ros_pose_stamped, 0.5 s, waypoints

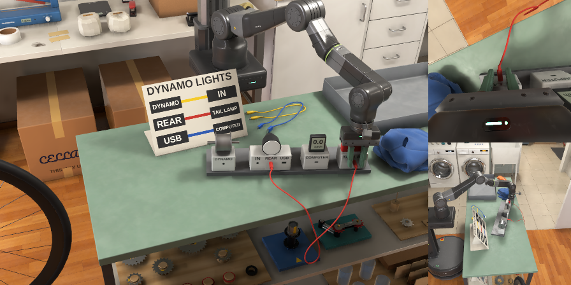R 814 150 58, 13 -5 -99, -31 -95 0, 26. Base. Camera 1861 -658 1041, -77 25 -59, 32 95 -1
pose: {position: {x: 0.8144, y: 0.1504, z: 0.0576}, orientation: {x: 0.985, y: -0.157, z: 0.067, w: 0.012}}
gripper: {position: 0.0259}
base: {forward: 0.0000, left: 0.0000, turn_left: 0.000}

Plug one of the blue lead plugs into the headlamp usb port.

pose: {position: {x: 0.8165, y: 0.1488, z: 0.1102}, orientation: {x: 0.994, y: -0.090, z: 0.062, w: -0.009}}
gripper: {position: 0.0257}
